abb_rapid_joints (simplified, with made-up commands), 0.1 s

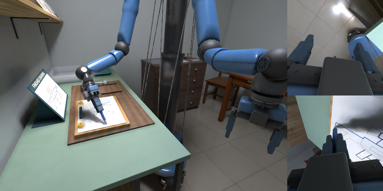R joints 1 13 65 44 -75 -2, 528 -70 97, 12 67 -73, -11 -73 -68, 11. L joints 41 26 73 0 -99 -41, 467 553 189, 0 0 -100, 0 -100 0, 94. Torso joints 803. Base. Camera 921 507 481, -73 -54 -41, -60 80 1
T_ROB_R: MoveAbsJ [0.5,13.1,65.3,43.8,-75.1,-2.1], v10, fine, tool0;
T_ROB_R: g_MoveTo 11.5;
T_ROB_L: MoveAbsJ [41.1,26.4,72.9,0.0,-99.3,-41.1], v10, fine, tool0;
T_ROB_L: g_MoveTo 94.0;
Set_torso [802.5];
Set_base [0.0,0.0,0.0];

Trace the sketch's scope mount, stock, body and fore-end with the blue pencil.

T_ROB_R: MoveAbsJ [-0.2,12.6,66.0,43.1,-75.4,-1.2], v50, fine, tool0;
T_ROB_R: g_MoveTo 0.3;
T_ROB_L: MoveAbsJ [41.1,26.4,72.8,0.0,-99.2,-41.1], v10, fine, tool0;
Set_base [-0.2,-0.1,0.0];
